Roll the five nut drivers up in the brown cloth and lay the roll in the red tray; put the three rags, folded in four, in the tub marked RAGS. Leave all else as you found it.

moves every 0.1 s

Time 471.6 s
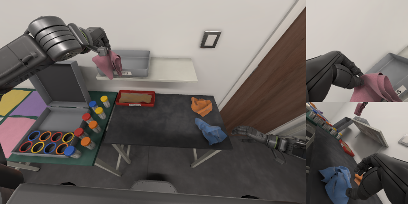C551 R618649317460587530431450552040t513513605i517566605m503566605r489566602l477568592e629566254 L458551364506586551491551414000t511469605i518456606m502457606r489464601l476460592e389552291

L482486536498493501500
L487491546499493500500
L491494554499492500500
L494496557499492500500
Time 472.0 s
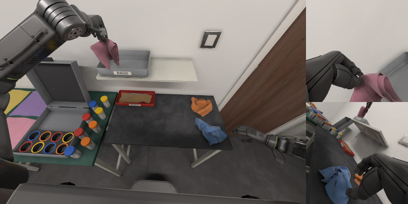C551 R618649317460587530431450552040t513513605i517566605m503566605r489566602l477568592e629566254 L452547382501588548499548412000t511469605i518456606m502457606r490464601l476460592e394550297

L496497555499493501500e531496530
L499500548500495500500e529496525
L500504540501496500500e525498520
L501511533e521503516
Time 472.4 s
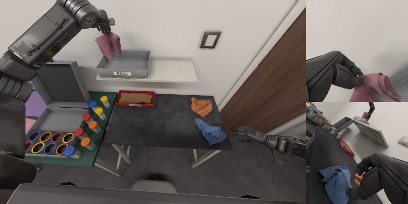C551 R618650316460587530431450552040t513513605i517566605m503566605r489566602l477568592e628567254 L452548399498589546504546412000t511469605i518456606m502457606r490464601l476460592e404549306

L501516529
L501522525
L501525521
L501520513
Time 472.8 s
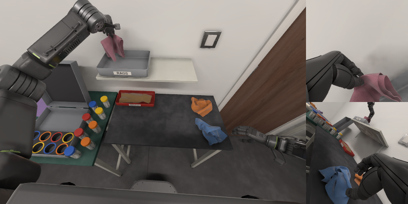C551 R618649316460587530431450552040t513513605i517566605m503566605r489566602l477568592e628566253 L452555408498588547505547412000t511469605i518456606m502457606r490464601l476460592e410551309

hold
L499503500
hold
hold
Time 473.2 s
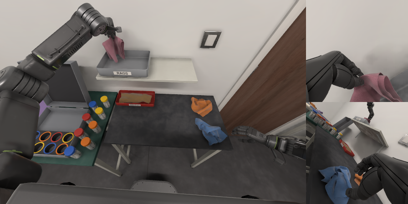C551 R618649316460587530431450552040t513513605i517566605m503566605r489566602l477568592e629566253 L452556409498588547505547412000t511469605i518456606m502457606r490464601l476460592e411553310

hold
hold
hold
hold
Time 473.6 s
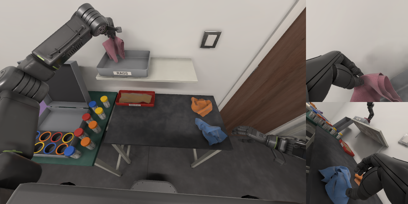C551 R618649316460587530431450552040t513513605i517566605m503566605r489566602l477568592e628566253 L452557409498588547505547412000t511469605i518456606m502457606r490464601l476460592e411553310

hold
hold
hold
hold
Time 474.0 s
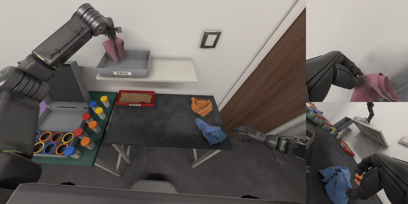C551 R618649316460587530431450552040t513513605i517566605m503566605r489566602l477568592e628566253 L452557409498588547505547412000t511469605i518456606m502457606r490464601l476460592e411553310

hold
hold
hold
hold
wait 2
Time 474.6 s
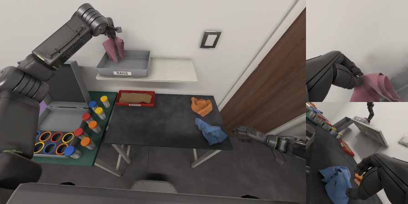C551 R618649316460587530431450552040t513513605i517566605m503566605r489566602l477568592e628566253 L452557409498588547505547412000t511469605i518456606m502457606r490464601l476460592e411553310

L499498491498500500500
L498497483497500500500
L498497477496500500500
L498497475495500500500
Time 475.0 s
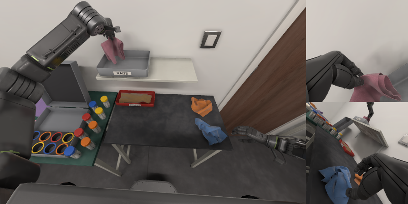C551 R618649316460587530431450552040t513513605i517566605m503566605r489566602l477568592e628566253 L452556404497590544505544411000t511469605i518456606m502457606r490464601l476460592e408553309

L498497475495500500500
L498497476495500499500
L498497476495500499500
L498497476495500500500e490494493
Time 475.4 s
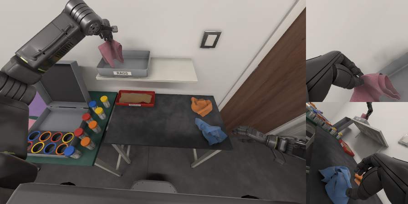C551 R618649316460587530431450552040t513513605i517566605m503566605r489566602l477568592e628566253 L452555395498592539505539408000t511469605i518456606m502457606r490464601l476460592e405552306

L498497476495501500500e489490493
L498498477495501500500e489487491
L498503484496500500500e492489493
L498508493e495494496
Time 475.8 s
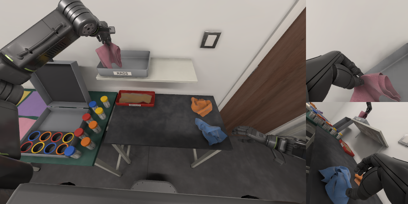C551 R618650317460587530431450552040t513513605i517566605m503566605r489566602l477568592e628567254 L452555389498594535504535406000t511469605i518456606m502457606r490464601l476460592e401549303

L499511499498500499500e499500499
L499512502498500499500e501503501
L499514506497500500500e504505503
L500514511497500500500e508503506
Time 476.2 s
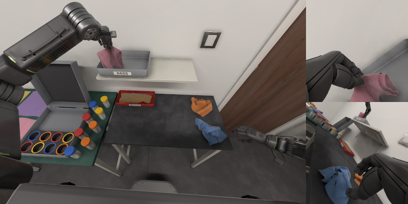C551 R618650316460587530431450552040t513513605i517566605m503566605r489566602l477568592e628567254 L452560390498595532505532405000t511469605i518456606m502457606r490464601l476460592e401549303

L500515515
L500515517498500500500
L500516517497500500500
L500517516
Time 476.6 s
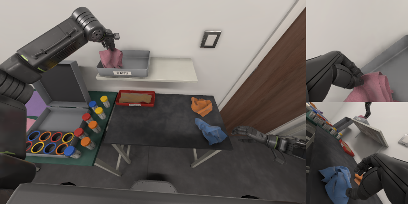C551 R618649316460587530431450552040t513513605i517566605m503566605r489566602l477568592e629566253 L452566396498596528505528404000t511469605i518456606m502457606r490464601l476460592e404550306

L500517516498500499500
L500516515498500500500
L499511510
L499505504
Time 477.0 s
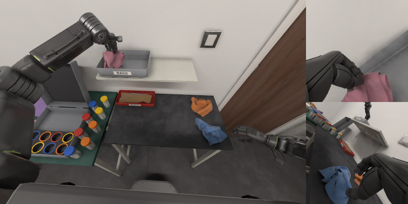C551 R618649316460587530431450552040t513513605i517566605m503566605r489566602l477568592e629566253 L452571401498597526505526404000t511469605i518456606m502457606r490464601l476460592e408552308

hold
hold
hold
hold
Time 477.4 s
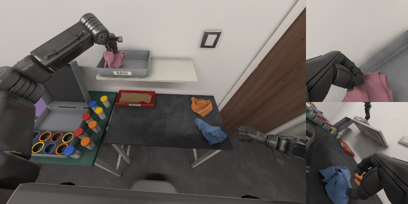C551 R618649316460587530431450552040t513513605i517566605m503566605r489566602l477568592e629566253 L453571401498596526505526404000t511469605i518456606m502457606r490464601l476460592e408552309

L498485493502500500500
L498470486505500500500
L498460481507500500500
L498459479507500500500
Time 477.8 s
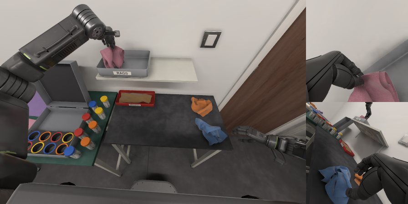C551 R618649316460587530431450552040t513513605i517566605m503566605r489566602l477568592e629566253 L452561397498595532505532405000t511469605i518456606m502457606r490464601l476460592e406550307

L497460476506500500500e488486491
L497463474506500500500e486481488
L498465472505500500500e484476485
L497468470505500500500e484475483
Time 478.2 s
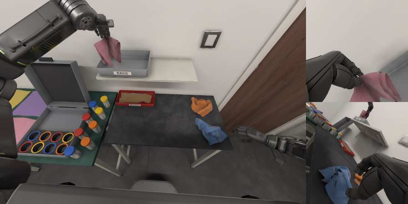C551 R618649316460587530431450552040t513513605i517566605m503566605r489566602l477568592e629567253 L452548388498592539505539408000t511469605i518456606m502457606r490464601l476460592e400544302

L497477468e485475482
L496489466e483483480
L497497465e484486480
L497500465e485489481
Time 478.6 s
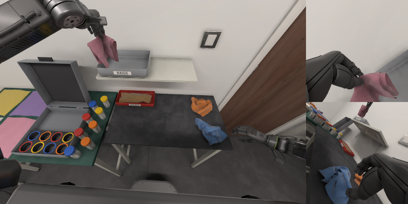C551 R618649317460587530431450552040t513513605i517566605m503566605r489566602l477568592e629566254 L451544377498591542505542409000t511469605i518456606m502457606r490464601l476460592e394536295

L497506469498500500500e488490483
L497512474497500500500e490492485
L497516477497500500500e491494486
L498517480496500500500e492495488
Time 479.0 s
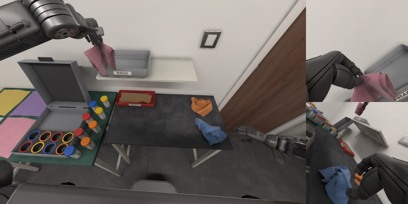C551 R618649317460587530431450552040t513513605i517566605m503566605r489566602l477568592e629566254 L451548368498592540505540408000t511469605i518456606m502457606r490464601l476460592e390533289

L498519486496500500500e495499493
L498522494495500499500e498503498
L499524499495500499500
L499524503495500500500
